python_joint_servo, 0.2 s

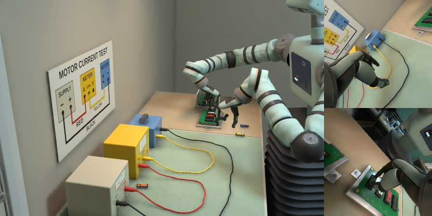R joints 61 55 -51 95 156 -134 -61, 413 -220 44, 0 0 -100, -96 28 0, 5, tips 13 27 104, 13 51 104, 5 36 61. L joints 45 51 -28 137 84 -118 90, 433 153 122, 0 0 -100, -96 29 0, 30, tips 13 -10 105, 13 -69 105, 5 -37 63. Torso joints 203. Base. Camera 704 1331 638, -3 -93 -36, -100 3 0
right.servo_j([1.057, 0.961, -0.892, 1.666, 2.731, -2.346, -1.057])
right.gripper.move(0.005)
right.move_thumb(0.013, 0.027, 0.104)
right.move_index(0.013, 0.051, 0.104)
right.move_middle(0.005, 0.036, 0.061)
left.servo_j([0.793, 0.890, -0.496, 2.392, 1.465, -2.066, 1.572])
left.gripper.move(0.030)
left.move_thumb(0.013, -0.010, 0.105)
left.move_index(0.013, -0.069, 0.105)
left.move_middle(0.005, -0.037, 0.063)
torso.move(0.203)
base.move(0.000, 0.000, 0.000)

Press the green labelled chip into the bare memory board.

right.servo_j([1.046, 0.948, -0.891, 1.650, 2.714, -2.347, -1.069])
right.gripper.move(0.000)
right.move_thumb(0.013, 0.032, 0.102)
right.move_index(0.014, 0.046, 0.103)
right.move_middle(0.005, 0.036, 0.058)
left.servo_j([0.795, 0.888, -0.497, 2.388, 1.466, -2.066, 1.570])
left.move_index(0.013, -0.068, 0.105)
